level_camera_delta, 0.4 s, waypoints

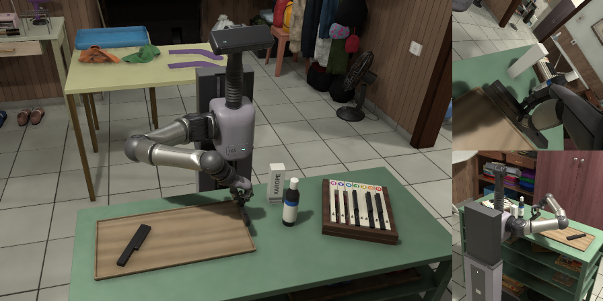R 60 853 993, 0 100 0, 97 0 25, 8, tips 13 29 104, 20 49 105, 5 50 105, -8 34 49. Base. Camera 945, 1 55 83, 100 -2 0

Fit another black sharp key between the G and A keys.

R500492500500500500492t501515495i499492497m500493497r500501498
